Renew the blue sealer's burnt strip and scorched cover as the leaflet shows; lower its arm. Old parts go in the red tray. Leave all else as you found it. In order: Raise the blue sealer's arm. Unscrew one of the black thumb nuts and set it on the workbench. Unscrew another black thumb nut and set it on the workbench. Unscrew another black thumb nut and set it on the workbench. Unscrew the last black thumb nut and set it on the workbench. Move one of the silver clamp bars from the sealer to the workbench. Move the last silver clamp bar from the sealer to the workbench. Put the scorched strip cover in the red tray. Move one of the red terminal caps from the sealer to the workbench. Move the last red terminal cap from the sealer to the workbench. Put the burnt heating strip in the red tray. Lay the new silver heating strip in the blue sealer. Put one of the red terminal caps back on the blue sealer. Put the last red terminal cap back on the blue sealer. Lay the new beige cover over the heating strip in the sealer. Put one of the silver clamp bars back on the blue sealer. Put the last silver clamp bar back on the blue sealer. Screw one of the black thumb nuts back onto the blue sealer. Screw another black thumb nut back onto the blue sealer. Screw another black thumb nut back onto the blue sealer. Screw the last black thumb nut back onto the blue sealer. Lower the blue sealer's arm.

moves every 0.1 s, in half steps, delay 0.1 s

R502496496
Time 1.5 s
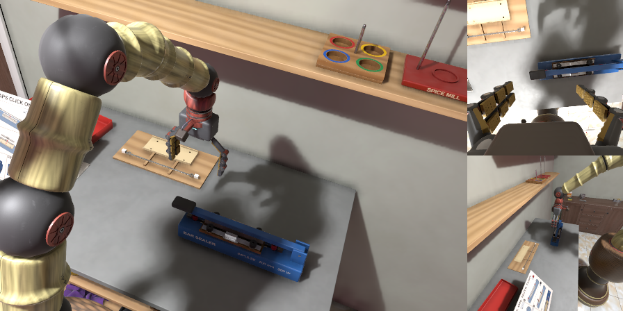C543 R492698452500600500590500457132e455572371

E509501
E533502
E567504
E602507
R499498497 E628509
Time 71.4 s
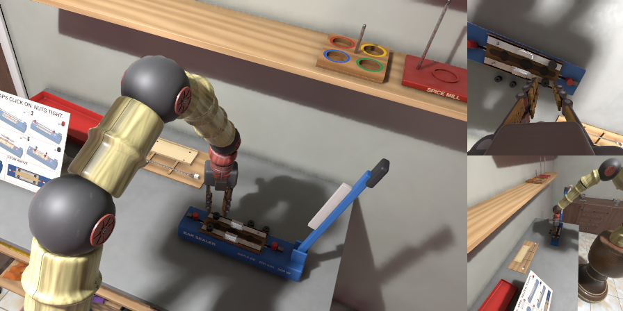C543 R509739450500600501400500496033e476593385

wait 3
R501498498
hold
hold
R501496498
hold
hold
R500510498
R500522498500500500476
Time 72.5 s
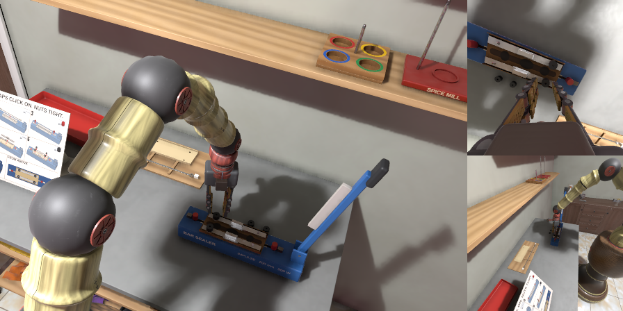C543 R509739450500600501400500496033e476594385

R499532496
R500528498
R500516498
R500504498
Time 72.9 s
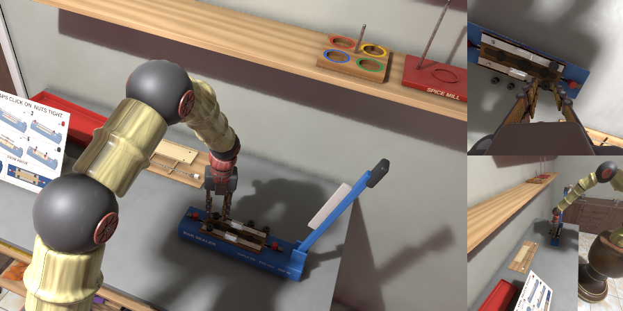C543 R509745450500600500400500496033e477597388

hold
hold
hold
hold
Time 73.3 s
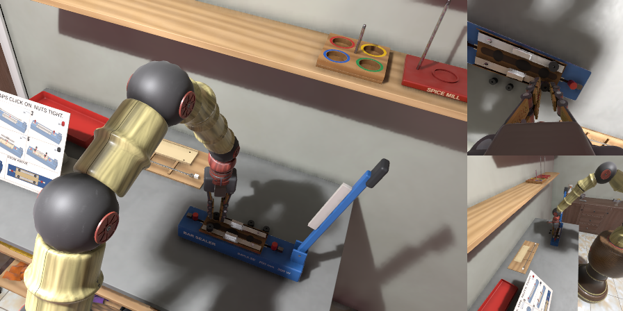C543 R509746450500600500400500496020e477597388

R501496498500450500500
R501496498500400500500
R501496498500372498500
R503496497500370500500
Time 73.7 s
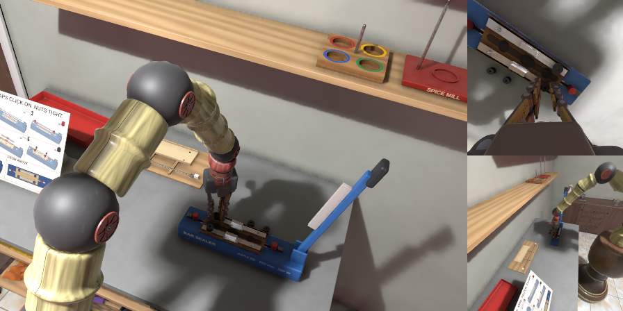C543 R509746450500600500406500465019e477597388

R503496497500372500500
R503496497500372500500
R503496497500370500500
R503496497500370500500
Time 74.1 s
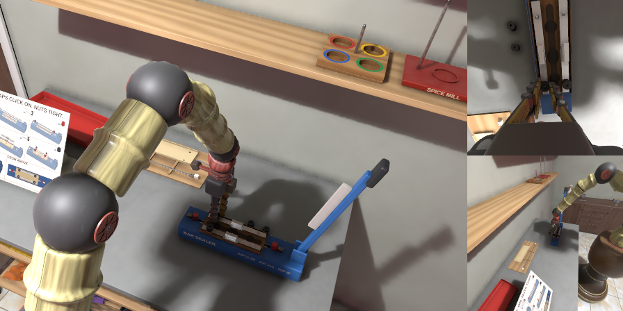C543 R509746450500600500479500402019e477598388

R503496497500372500500
R504496499500372500500
R504496499500370500500
R504496499500370500500
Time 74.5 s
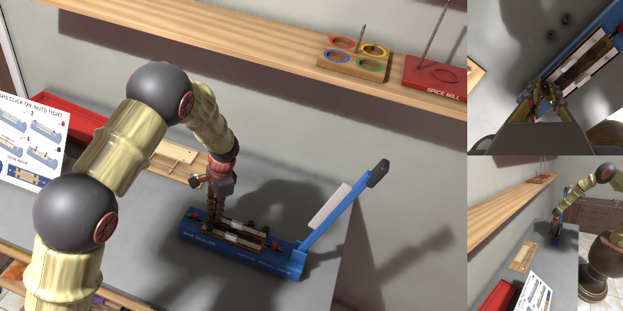C543 R509746449500600500554500416019e477598388

R502496500502372500500
R502496500502372500500
R502496500500370500500
R502496500500370500500
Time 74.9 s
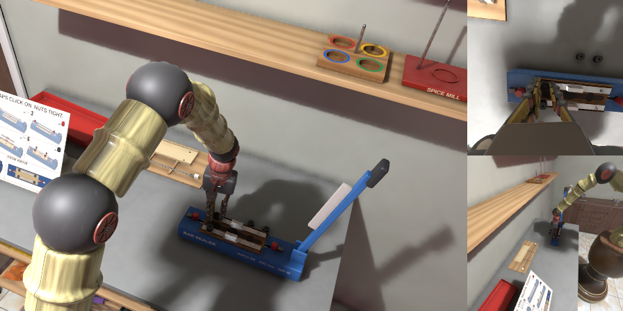C543 R509746449500600500599500489019e477598388

R502496500500372500500
R502496500500372500500
R502496500500370502500
R502496500500370502500
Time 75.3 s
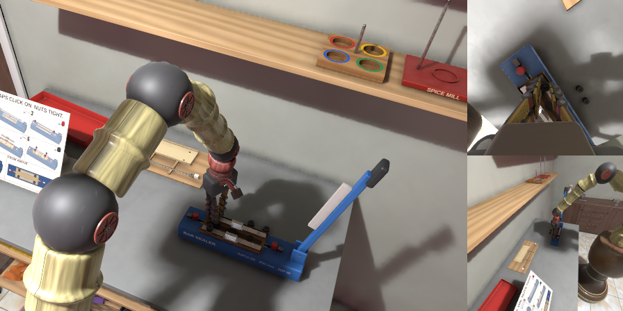C543 R509746449500600500571500570019e477598388

R501496498500372500500
R500496498500374500510
R500496498500382500508
R500496498500400500500
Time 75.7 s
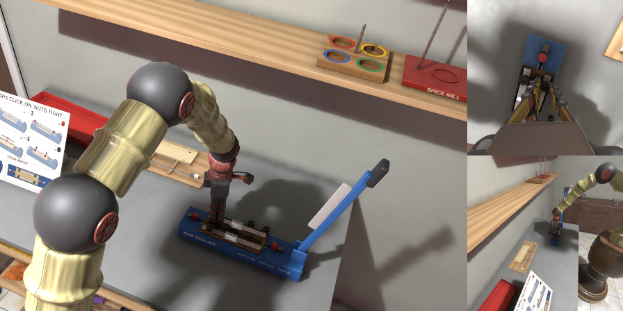C543 R509746450500600500491500600019e477598388

R501496498500438500500
hold
hold
hold
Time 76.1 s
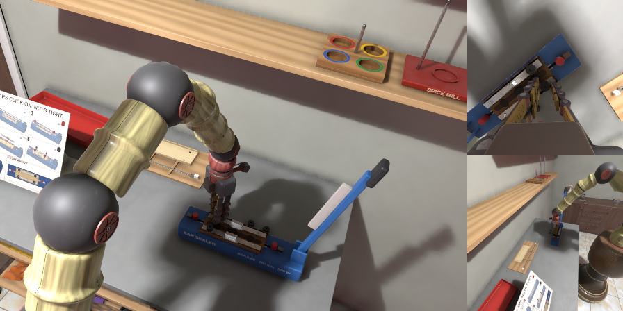C543 R509746450500600500446500584027e477598388

hold
hold
R500496498502548500500
R500496498502598500500
R499496496500628500500
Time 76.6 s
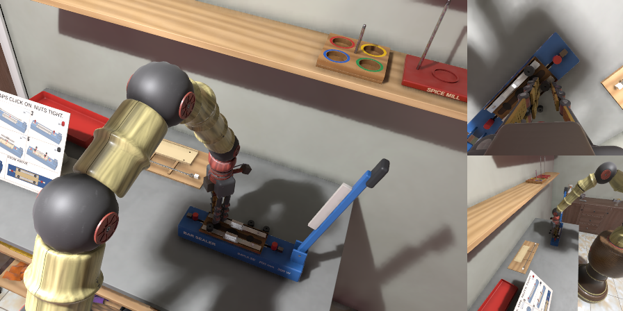C543 R509746450500600500475500597027e477597388

R499498496500628500500
R501498498500628500500
R501498498500628500500
R501496498500630500500
